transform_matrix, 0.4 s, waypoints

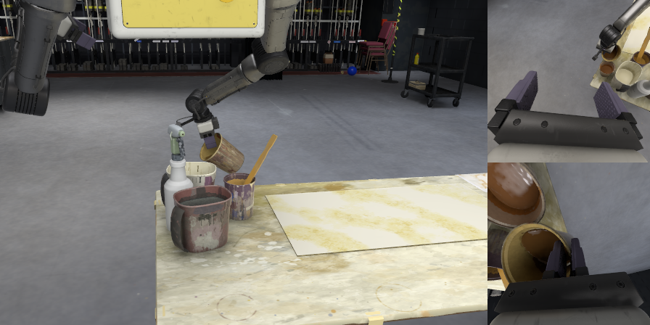R 527 -195 177, 6 -28 -96, 97 -20 12, 12. L 550 207 565, 40 -77 -50, -90 -24 -36, 94. Base. Camera -917 187 665, 88 -31 -35, -33 -94 2
right matrix: 0.230 0.971 0.063 0.527 0.937 -0.204 -0.282 -0.195 -0.261 0.125 -0.957 0.177; gripper: 0.012
left matrix: -0.153 -0.903 0.400 0.550 -0.598 -0.238 -0.765 0.207 0.787 -0.356 -0.504 0.565; gripper: 0.094
base: 0.000 0.000 0.000

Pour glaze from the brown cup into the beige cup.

right matrix: 0.229 0.972 0.059 0.527 0.936 -0.203 -0.289 -0.195 -0.268 0.121 -0.956 0.178; gripper: 0.001
left matrix: -0.153 -0.903 0.401 0.550 -0.598 -0.238 -0.765 0.207 0.787 -0.357 -0.504 0.565
